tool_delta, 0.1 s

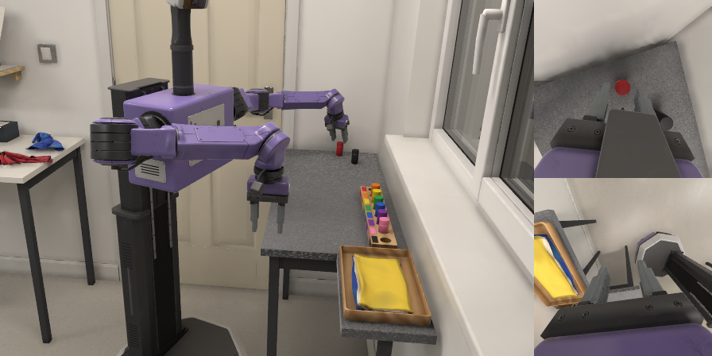R 14 543 1099, 0 100 0, -99 0 11, 50. L 336 632 2167, 24 90 36, 83 0 -56, 46. Base. Camera 1515, 1 36 93, 100 -2 0

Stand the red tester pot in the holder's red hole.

L498499522500500500500 B500500500
